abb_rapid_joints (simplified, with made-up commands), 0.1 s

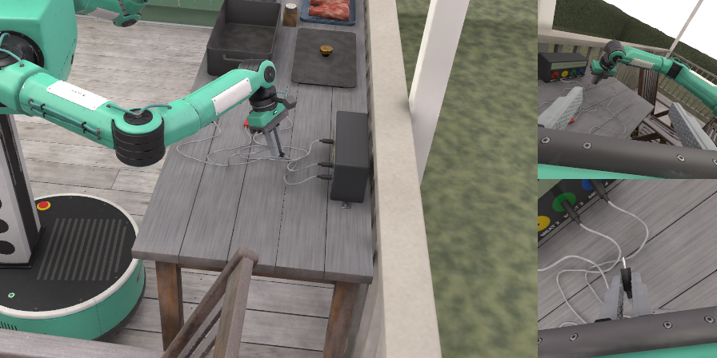R joints 90 36 -91 88 -110 88 -94, 710 -233 82, 28 -20 -94, -56 -83 1, 11. L joints 28 52 0 135 -75 53 2, 453 177 328, 37 -93 -8, -89 -38 25, 110. Torso joints 528. Base. Camera 598 -1526 1054, 6 77 -64, 100 -3 5
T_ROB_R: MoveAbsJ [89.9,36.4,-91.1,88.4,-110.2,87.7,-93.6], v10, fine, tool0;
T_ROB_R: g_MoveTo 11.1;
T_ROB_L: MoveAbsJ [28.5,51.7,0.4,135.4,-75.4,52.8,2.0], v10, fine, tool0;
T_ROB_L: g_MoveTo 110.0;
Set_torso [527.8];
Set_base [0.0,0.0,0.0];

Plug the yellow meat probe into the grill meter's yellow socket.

T_ROB_R: MoveAbsJ [89.5,31.6,-90.9,80.6,-110.0,83.2,-105.2], v400, fine, tool0;
T_ROB_R: g_MoveTo 0.0;
